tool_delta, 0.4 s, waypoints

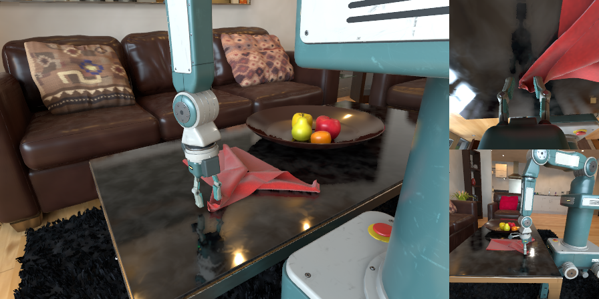R -51 318 496, 5 100 -4, 85 -2 52, 32. Base. Camera 790, -2 38 92, 100 5 0

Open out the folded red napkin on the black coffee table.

R528525463500500500499 B500500500
